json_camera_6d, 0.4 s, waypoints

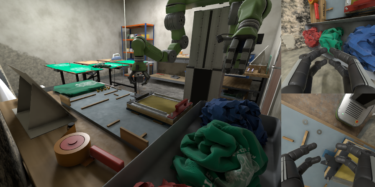R -8 -57 897, 1 94 33, 97 7 -23, 44, tips 18 -35 136, 18 26 131, -18 26 131, -18 -27 131. L 307 -82 447, -42 89 -20, 50 41 76, 3, tips 18 10 147, 18 -9 147, -18 -9 147, -18 9 147. Base. Camera 356, -1 -94 -33
{"right": {"position": [-0.008, -0.057, 0.897], "rotation": [0.239, -0.320, 0.917, 0.971, 0.071, -0.229], "gripper": 0.044, "thumb": [0.018, -0.035, 0.136], "index": [0.018, 0.026, 0.131], "middle": [-0.018, 0.026, 0.131], "ring": [-0.018, -0.027, 0.131]}, "left": {"position": [0.307, -0.082, 0.447], "rotation": [-0.758, -0.216, 0.615, 0.503, 0.407, 0.763], "gripper": 0.003, "thumb": [0.018, 0.010, 0.147], "index": [0.018, -0.009, 0.147], "middle": [-0.018, -0.009, 0.147], "ring": [-0.018, 0.009, 0.147]}, "base": [0.000, 0.000, 0.000]}

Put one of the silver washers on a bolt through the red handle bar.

{"right": {"position": [-0.025, -0.055, 0.936], "rotation": [0.063, -0.334, 0.941, 0.998, 0.013, -0.062], "gripper": 0.035, "thumb": [0.018, -0.032, 0.133], "index": [0.018, 0.020, 0.129], "middle": [-0.018, 0.022, 0.130], "ring": [-0.018, -0.021, 0.130]}, "left": {"position": [0.308, -0.082, 0.447], "rotation": [-0.758, -0.216, 0.615, 0.503, 0.407, 0.763], "gripper": 0.003, "thumb": [0.018, 0.010, 0.146], "index": [0.018, -0.010, 0.146], "middle": [-0.018, -0.009, 0.147], "ring": [-0.018, 0.010, 0.147]}, "base": [0.000, 0.000, 0.000]}
